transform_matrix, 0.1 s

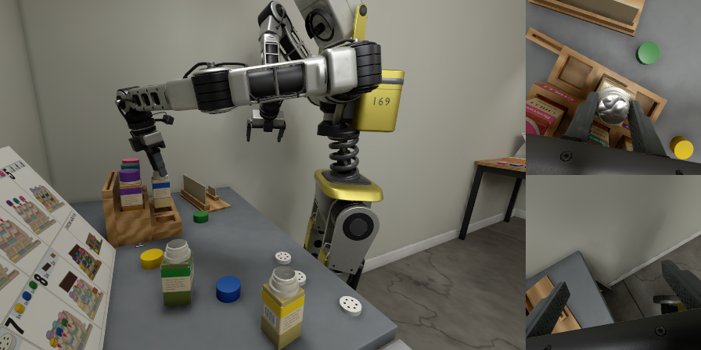R 254 -164 253, 12 -64 -76, -98 -19 0, 110. L 555 86 166, -19 -20 -96, -71 70 0, 37. Base. Camera 219 773 344, 3 -97 -25, -100 -5 4
right matrix: 0.149 -0.981 0.123 0.254 -0.746 -0.193 -0.638 -0.164 0.649 0.003 -0.760 0.253; gripper: 0.110
left matrix: -0.676 -0.711 -0.193 0.555 -0.683 0.703 -0.196 0.086 0.275 -0.001 -0.961 0.166; gripper: 0.037
base: 0.000 0.000 0.000

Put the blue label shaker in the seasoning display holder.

right matrix: 0.149 -0.981 0.123 0.254 -0.746 -0.193 -0.637 -0.164 0.649 0.003 -0.761 0.253
left matrix: -0.682 -0.705 -0.195 0.555 -0.677 0.710 -0.194 0.086 0.275 -0.001 -0.961 0.160; gripper: 0.027
